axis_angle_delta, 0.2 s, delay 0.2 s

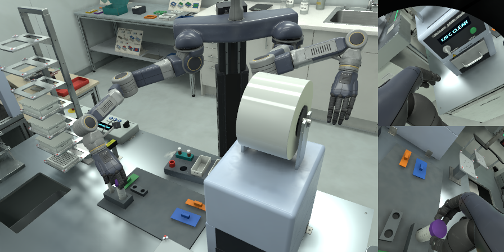R 533 -508 122, 0 0 -100, 76 66 0, 26, tips 15 26 124, 24 67 125, 6 67 125, -10 41 62, -21 39 57. L 462 269 305, 0 0 -100, -87 50 0, 96, tips 15 12 123, 21 -106 124, 4 -106 125, -13 -107 122, -28 -104 102. Base. Camera 1340 -207 898, -82 -2 -57, 3 100 -8

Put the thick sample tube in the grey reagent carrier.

right position: 0.0 0.0 0.2; gripper: 1.1; thumb: 0.2 2.1 -0.7; index: -0.2 -1.1 -0.3; middle: 0.0 -1.1 -0.4; ring: 0.0 0.0 -0.4; little: 0.0 0.0 -0.4
left position: 0.0 0.0 0.0
base: 0.0 0.0 0.0
